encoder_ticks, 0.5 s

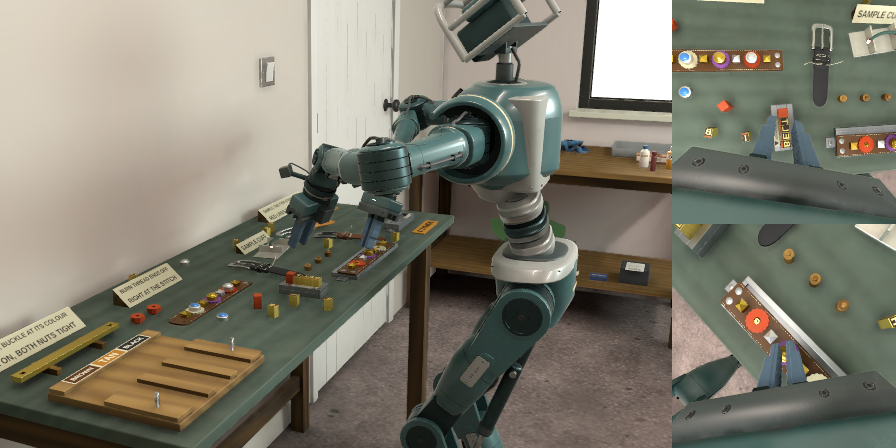R joints 86 24 -110 123 -125 57 52, 342 21 51, 21 36 -91, 85 -53 -1, 8. L joints 90 82 -101 133 -115 63 43, 399 289 125, 42 -11 -90, -25 -97 0, 23. Torso joints 403. Base. Camera -356 1813 632, 39 -88 -27, -92 -40 0
3021,2321,792,3447,622,2694,2640,8,3073,2981,903,3566,744,2761,2536,23,403,0,0,2048

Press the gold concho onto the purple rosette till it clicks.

3007,2318,786,3436,608,2688,2639,9,3073,2980,902,3564,745,2760,2536,23,403,0,0,2048
